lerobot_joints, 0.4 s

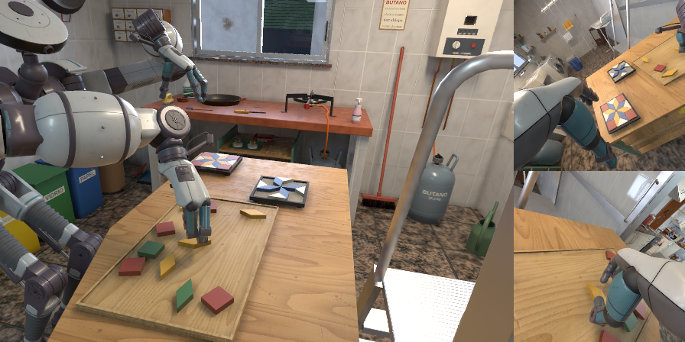R joints 141 47 -106 107 60 -95 110, 803 -275 32, 3 -4 -100, 63 -78 5, 19, tips 24 30 133, 25 86 135, 9 54 93. L joints 142 66 -68 136 86 -98 68, 550 220 244, 0 0 -100, -100 0 0, 119, tips 22 14 152, 30 -130 154, 6 -130 154. Torso joints 281. Camera 1055 -839 445, -19 90 -38, 97 22 4
{"right_j1.pos": 140.5, "right_j2.pos": 47.2, "right_j3.pos": -106.4, "right_j4.pos": 106.6, "right_j5.pos": 60.1, "right_j6.pos": -95.4, "right_j7.pos": 109.5, "right_grip.pos": 16, "right_thumb_x.pos": 23.9, "right_thumb_y.pos": 30.3, "right_thumb_z.pos": 133.0, "right_index_x.pos": 25.2, "right_index_y.pos": 85.9, "right_index_z.pos": 135.3, "right_middle_x.pos": 8.7, "right_middle_y.pos": 54.3, "right_middle_z.pos": 92.7, "left_j1.pos": 142.2, "left_j2.pos": 65.9, "left_j3.pos": -68.4, "left_j4.pos": 135.9, "left_j5.pos": 85.9, "left_j6.pos": -97.7, "left_j7.pos": 68.2, "left_grip.pos": 100, "left_thumb_x.pos": 21.5, "left_thumb_y.pos": 13.6, "left_thumb_z.pos": 151.9, "left_index_x.pos": 29.9, "left_index_y.pos": -129.6, "left_index_z.pos": 153.6, "left_middle_x.pos": 5.8, "left_middle_y.pos": -130.1, "left_middle_z.pos": 154.5, "t1.pos": 280.9}

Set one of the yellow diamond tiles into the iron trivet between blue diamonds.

{"right_j1.pos": 139.3, "right_j2.pos": 47.2, "right_j3.pos": -106.5, "right_j4.pos": 106.4, "right_j5.pos": 59.4, "right_j6.pos": -94.9, "right_j7.pos": 109.8, "right_grip.pos": 15, "right_thumb_x.pos": 23.9, "right_thumb_y.pos": 31.3, "right_thumb_z.pos": 133.0, "right_index_x.pos": 25.2, "right_index_y.pos": 84.4, "right_index_z.pos": 134.8, "right_middle_x.pos": 8.7, "right_middle_y.pos": 54.4, "right_middle_z.pos": 92.8, "left_j1.pos": 142.2, "left_j2.pos": 65.9, "left_j3.pos": -68.3, "left_j4.pos": 136.0, "left_j5.pos": 85.9, "left_j6.pos": -97.7, "left_j7.pos": 68.2, "left_grip.pos": 100, "left_thumb_x.pos": 21.5, "left_thumb_y.pos": 13.6, "left_thumb_z.pos": 151.9, "left_index_x.pos": 29.9, "left_index_y.pos": -129.6, "left_index_z.pos": 153.6, "left_middle_x.pos": 5.8, "left_middle_y.pos": -130.1, "left_middle_z.pos": 154.5, "t1.pos": 280.8}
